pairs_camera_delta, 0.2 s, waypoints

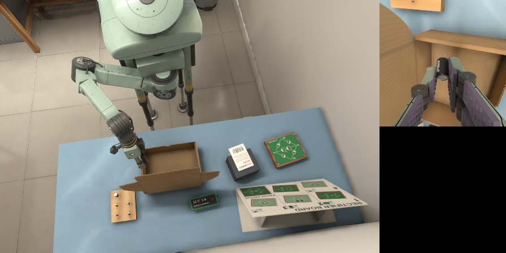R -203 155 1125, 19 66 73, -18 -70 69, 14. Base. Camera 1265, -2 -40 -92

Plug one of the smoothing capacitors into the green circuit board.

position x=+128 y=-32 z=-11 rotation rx=-3.8 ry=-35.4 rz=-32.7 grip=-7 | base forward=-1 left=+0 turn_left=+0.0
